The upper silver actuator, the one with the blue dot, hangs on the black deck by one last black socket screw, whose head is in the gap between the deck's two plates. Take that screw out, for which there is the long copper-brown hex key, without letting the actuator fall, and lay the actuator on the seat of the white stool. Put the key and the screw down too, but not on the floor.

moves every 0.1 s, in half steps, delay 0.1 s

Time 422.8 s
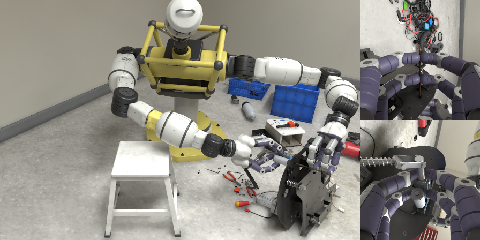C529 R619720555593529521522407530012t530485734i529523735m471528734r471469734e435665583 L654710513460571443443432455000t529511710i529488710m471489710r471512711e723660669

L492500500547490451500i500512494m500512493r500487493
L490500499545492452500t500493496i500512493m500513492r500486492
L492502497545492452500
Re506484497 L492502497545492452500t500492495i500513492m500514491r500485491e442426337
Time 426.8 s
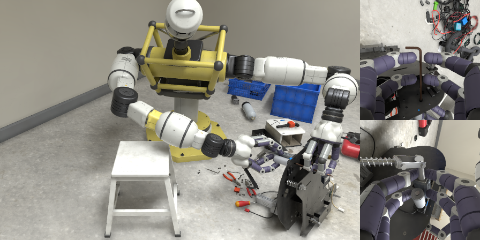C529 R619720555593529520523407530012t530485734i529523735m471528734r471469734e435664583 L653713512473584453434449445015t529520710i529480711m471480711r471520710e722659662

L507504504450510552500
L507504504450510549500
L507502501455508545500
L507502501459506541500e480588562
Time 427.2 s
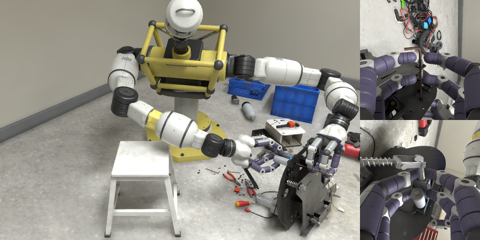C529 R619720555593529520523407530012t530485734i529523735m471528734r471469734e435664583 L652711512446552434453416472015t529520710i529480711m471480711r471520710e721674684

L506504500463506540500e476594541
L506506500466506534500e472598525
L504502499470506530500e469598514
L501502499480504520500
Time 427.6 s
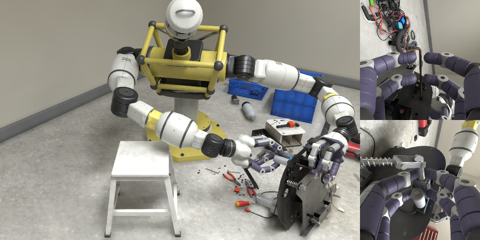C529 R619720555593529520523407530012t530485734i529523735m471528734r471469734e435664582 L652711511435524428472404493015t529520710i529480711m471480711r471520710e717688690

hold
hold
hold
Lt500495500i500505500m500505500r500495500
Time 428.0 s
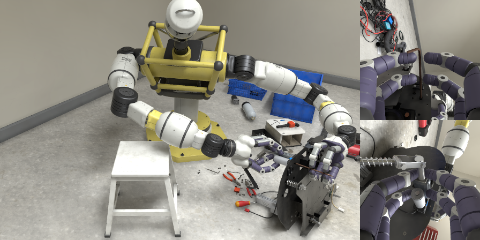C529 R619720555593529520523407530012t530485734i529523735m471528734r471469734e435664582 L652710511432512428480402503015t529520710i529480711m471480711r471520710e714697690

hold
Lt500495500i500505500m500505500r500495500
Lt500496500i500505500m500505500r500495500
Li500505500m500505500r500499500
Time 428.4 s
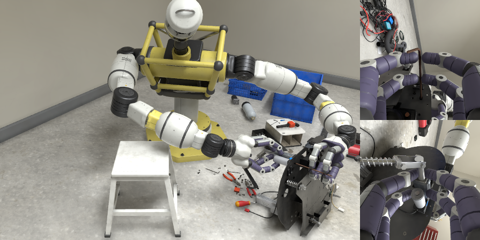C529 R619720555593529521522407530012t530485734i529523735m471528734r471469734e435664582 L652710511432512428480402502005t529515710i529484711m471484711r471516711e714697690

Lt500497500i500500499m500505500
Lt500501500i500501499m500501500r500499499
Lt500495496i500510494m500508495r500489494
Lt500489493i500520489m500517489r500480489
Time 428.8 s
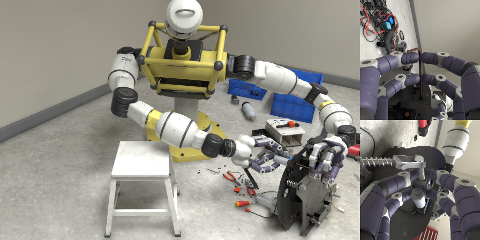C529 R619720555593529521522407530012t530485734i529523735m471528734r471469734e435664582 L652710511432512428480402502001t529513711i529486711m471489711r471515711e714697690

Lt500485490i500525484m500523484r500474483
Lr500476486
Lr500477486
Lm500522486
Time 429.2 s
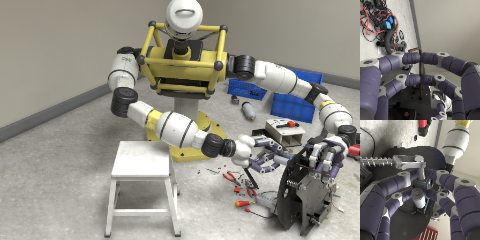C529 R619720555593529521522407530012t530485734i529523735m471528734r471469734e435664582 L652710511432512428481402502000t529511709i529489710m471490709r471512709e714697690

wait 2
L500498506510496487500e514458509
L500494511523494475500e527416507
L497488508530494468500e531398494
L494494506531494466500e527404482
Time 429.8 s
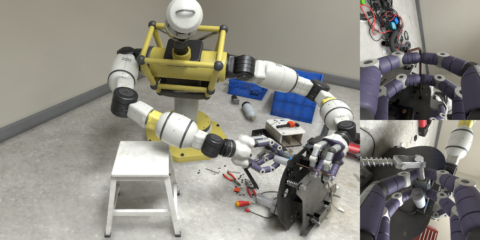C529 R619720555593529521522407530012t530485734i529523735m471528734r471469734e435665582 L653710512436526427471405491000t529511709i529489709m471491710r471512710e718684690

L493496504534496466500e521418462
L492496503538496462500e518418439
L490496501545494458500e516418414
L489496500550492451500
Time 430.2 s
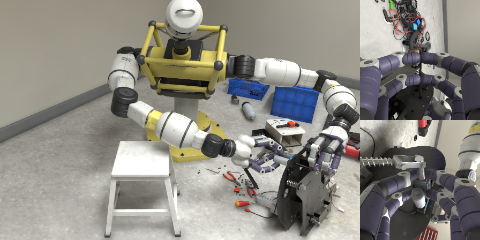C529 R619720555593529521522407530012t530485734i529523735m471528734r471469734e435665582 L654710512449556434452419468000t530511709i529489709m471491710r471512710e722668680

L489496500551490449500
L489498500550490451500
L490500499548492452500
L490500499547492453500
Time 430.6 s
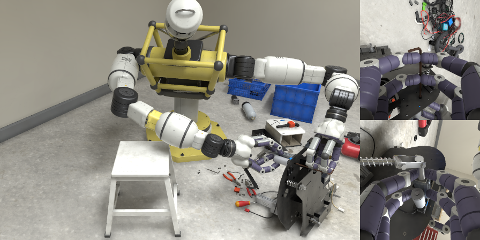C529 R619720555593529521522407530012t530485734i529523735m471528734r471469734e435665582 L654711513477587456434453441000t529511709i529489709m471491710r471512710e721653652

L490500499544492453500
L490502499544492453500e441424344
Re507482501 L490502499542492455500e428422349
Rt500521490m501469489 L490502499544490453500e417426351
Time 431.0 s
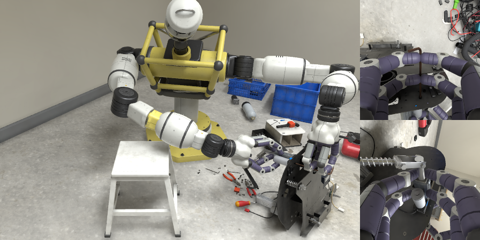C529 R619720555593529521522407530012t530485734i529523735m471528734r471468734e436664583 L655711513505599485430492429000t529511709i529489709m471491710r471512710e710638622

L492504500542492452500e405442354
L492504500544492453500
L492504500544492451500
L492506500542492452500
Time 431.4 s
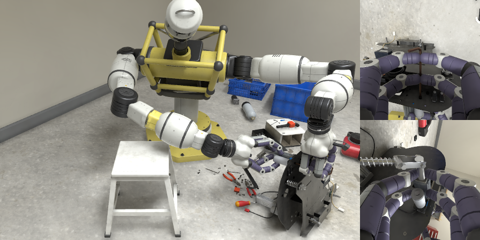C529 R619720555593529521522407530012t529485734i529523735m471528734r471469734e435665582 L655711514532593516439533429000t529511709i529489710m471491710r471512710e691629595

L489506500535496459500e388464399
L492506503527498468500e403448428
L493500504513500479500e442458465
hold
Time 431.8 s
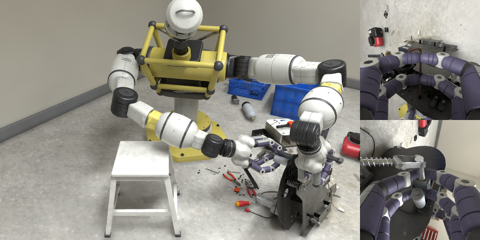C529 R619720555593529521522407530012t529485734i529523735m471528734r471469734e435664582 L655711514551577539453563438000t529511709i529490710m471490709r471512709e672622579

hold
hold
L497504506499502496500t500490494i500516490m500516490r500483490
L497504506501500493500t500497498i500505497m500505497r500495497e490492496
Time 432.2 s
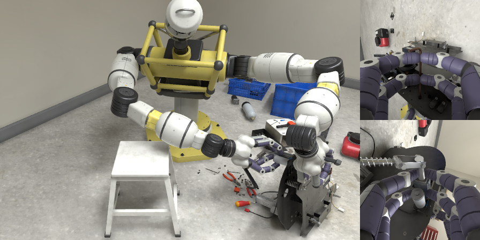C529 R619720555593529520522407530012t529485734i529523735m471528734r471469734e435664582 L655710514553576539454564438000t529511709i529490710m471490710r471512709e671621579

Lt500501500i500499500m500499500r500501500e487490493
L496502504t500504500i500496500m500497500r500504500
Lt500506500i500493500m500494500r500506500
Lt500508500i500492500m500490501r500507501
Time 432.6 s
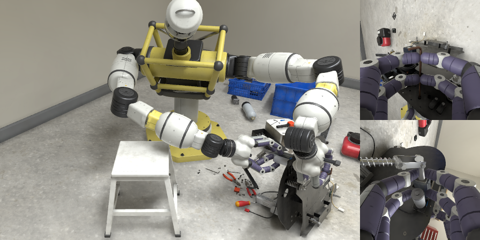C529 R619720555593529520522407530012t529485734i529523735m471528734r471469734e435665582 L655711515554574540456566439001t529514710i529487710m471488709r471514709e670620578

Lt500505501i500494501m500492501
Lm500496501
L504504501492502508500
L508508503477506523500
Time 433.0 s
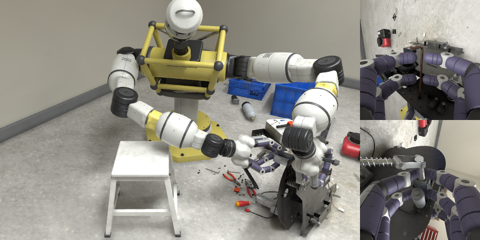C529 R619720555593529520522407530012t529485734i529523735m471528734r471469734e435664582 L655710515555574540456566439014t529520711i529481710m471480710r471520710e670620578

L510508504466508534500
L508504503462508541500
L506500503459508544500
L504498501459508544500
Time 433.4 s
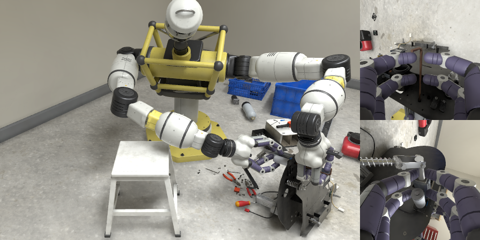C529 R619720555593529520522407530012t529485734i529523735m471528734r471469734e435664582 L656713514538591517440538430014t529520711i529480710m471480710r471520710e693624600

L504500501458508542500e600550632
L506502503460508542500
L503500503460508542500
L504502504460508542500
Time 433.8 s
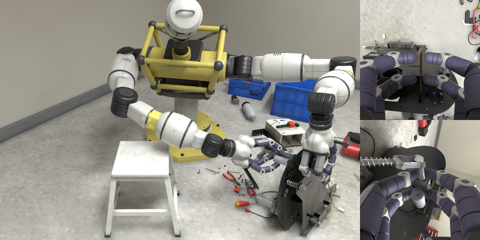C529 R619720555593529520522407530012t529485734i529523735m471528734r471469734e435664582 L655713513515599491431504428014t529520711i529480710m471480710r471520710e707632619

L503502503460510542500
L503502503460510542500
L503502503456510544500e538590649
L504502504453508547500
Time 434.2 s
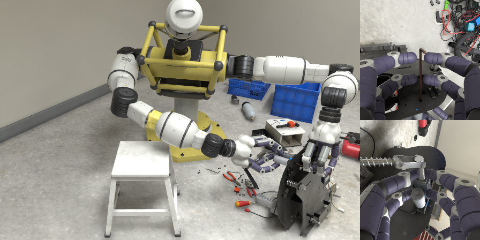C529 R619720555593529520523407530012t529485734i529523735m471528734r471469734e435664582 L654713512483591462431462438014t529520711i529480711m471480710r471520710e721654652

L507502504452510548500e515574651
L507504504450510549500e504576643
L507502504449510551500e494578624
L506498503453510547500e486590596
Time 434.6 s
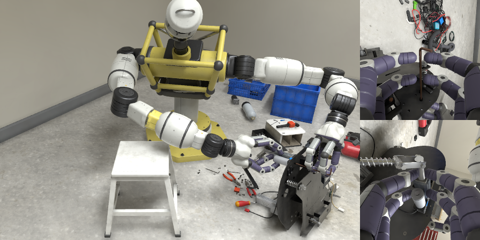C529 R619720555593529520522407530012t529485734i529523735m471528734r471469734e435664582 L653712512458570442442430458014t529520711i529480711m471480710r471520710e722665673

L507504501458508542500e482588569
L506504500460508540500e477592548
L506506500465506538500e475592534
L506506500469506534500e469600517
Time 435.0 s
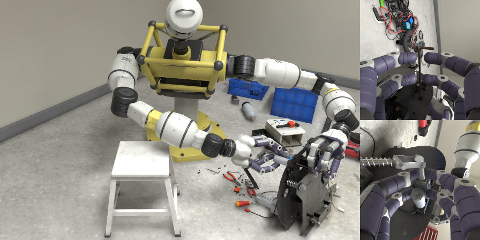C529 R619720555593529520523407530012t529485734i529523735m471528734r471469734e435664582 L652711511437531429467406489015t529520711i529480711m471480710r471520710e718685689

L503502497476504524500
L501502499
hold
hold
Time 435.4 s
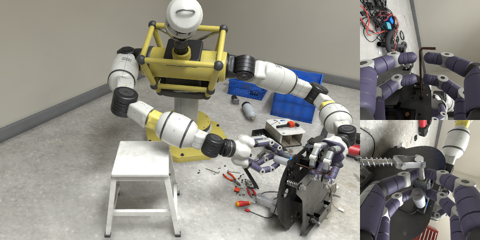C529 R619720555593529520522407530012t529485734i529523735m471528734r471469734e435664582 L652710511432512427480402503015t529520711i529480711m471480710r471520710e714697690

hold
hold
Lt500494500i500505500m500505500r500495500
hold
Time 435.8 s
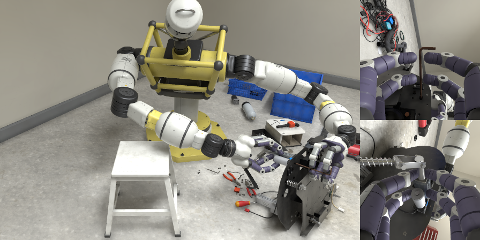C529 R619720555593529520522407530012t529485734i529523735m471528734r471469734e435664582 L653710511432512427480402502014t529520711i529480711m471480710r471520710e714697690

Lt500494500i500505500m500505500r500495500
Lt500496500i500505500m500505500r500495500
Lt500496500i500505500m500505500r500495500
Lt500496500i500500499m500505500r500501500
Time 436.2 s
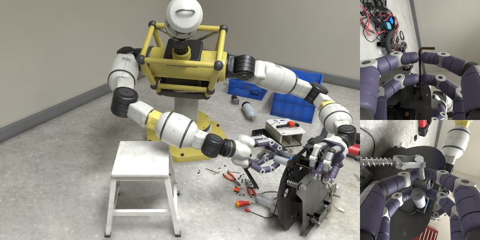C529 R619720555593529520522407530012t529485734i529523735m471528734r471469734e435664582 L653710511432512427480402502000t529512711i529486711m471487711r471514711e714696690

Lt500498497i500506496m500504497r500494496
Lt500493493i500516490m500513491r500485490
Lt500495495i500512493m500510493r500487493
Li500511494
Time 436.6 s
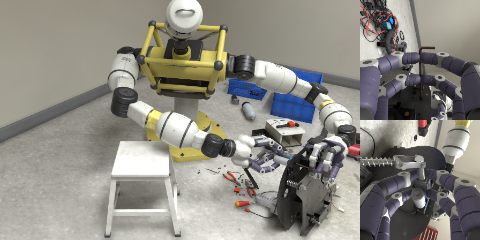C529 R619720555593529520522407530012t529485734i529523735m471528734r471469734e435664582 L653710511432512428480402502000t530511709i529489709m471490709r471513709e714696690

Lt500493496i500511494
Li500512493m500510494r500487494
Li500513493
L500500500501498496500t500492495i500514492m500511493r500486493
L500498506511496486500e516454507
L500494511521494476500t500491494i500515491m500512493r500485492e524424504
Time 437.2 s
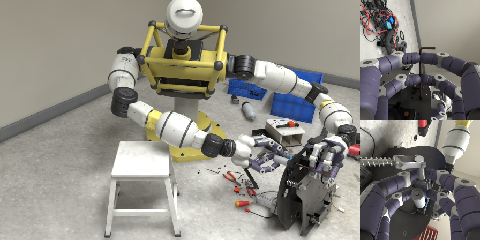C529 R619720555593529520522407530012t529485734i529523735m471528734r471469734e435665582 L653710511433514427479402500000t530511709i529489710m471490709r471513709e716693691

L499492510528494469500e528404492
L494494506533496468500t500491494i500516490m500514491r500484491e527404476
L492494503534496466500e520422458
L492496503540494460500e517420435
